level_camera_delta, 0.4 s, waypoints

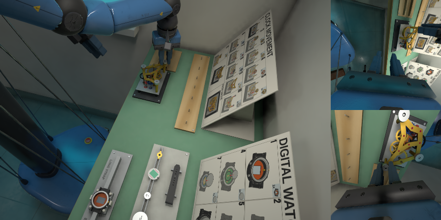R 28 562 651, 0 100 0, -98 0 -21, 18. L -220 532 644, 59 79 -17, 73 -61 -31, 27. Base. Camera 1520, 4 81 59, 100 -5 0

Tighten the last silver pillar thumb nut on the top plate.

R501500501500607500482 L500500500 B500500500
